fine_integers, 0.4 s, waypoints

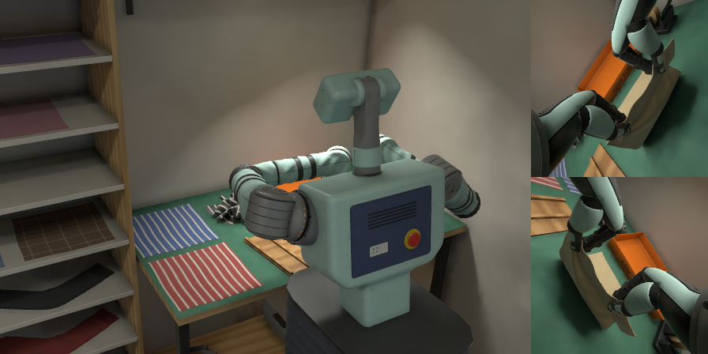R 430 -280 113, -16 -4 -99, 94 29 -16, 0, tips 13 33 105, 18 41 105, 4 38 106. L 425 -172 112, -13 3 -99, -96 26 13, 0, tips 12 -33 105, 19 -41 105, 4 -37 105. Base. Camera -899 811 1013, 78 -44 -44, -49 -87 2
42965,-27969,11316,-18093,-24362,1976,0,1298,3303,10517,1824,4113,10522,408,3840,10612,42545,-17243,11239,18561,-24274,-1566,0,1205,-3316,10474,1883,-4123,10527,356,-3730,10521,0,0,0

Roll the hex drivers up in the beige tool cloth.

44296,-28187,11272,-18202,-24069,2337,0,1669,6230,9065,1519,2210,9546,423,2815,10007,43878,-17154,11131,18693,-24027,-1914,0,1600,-6109,9052,1476,-2164,9510,453,-2831,9966,-2,-5,-1
